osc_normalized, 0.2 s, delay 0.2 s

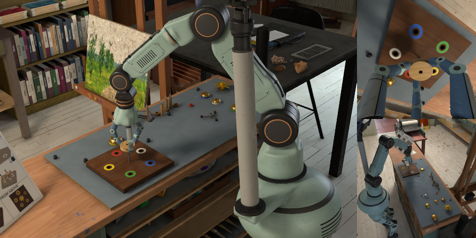R 416 264 1005, 1 0 -100, 3 100 0, 45, tips 0 -22 146, 33 18 146, -28 17 147. Base. Camera -737 1057 1877, 65 -58 -49, -68 -73 -3

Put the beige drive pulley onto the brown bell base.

[-0.001, 0.000, -0.094, 0.000, 0.000, 0.000, 0.57, 0.000, 0.000, 0.000, 0.001, 0.003, 0.006, 0.002, -0.004, -0.008, 0.000, 0.000, 0.000]
